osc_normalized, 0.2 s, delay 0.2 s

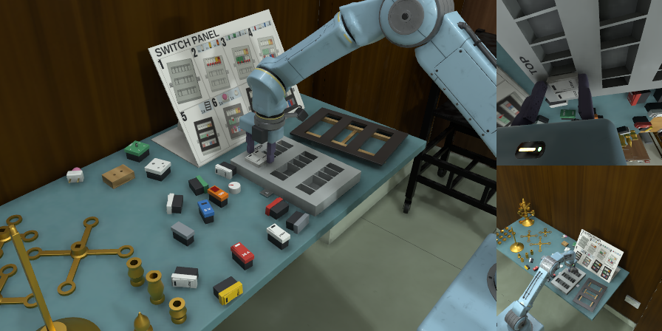R 650 47 866, 0 0 -100, -100 0 0, 53. Camera 52 750 1475, 57 -60 -57, -73 -69 0

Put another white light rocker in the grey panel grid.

[-0.094, 0.073, 0.121, 0.000, 0.004, -0.014, -0.46]
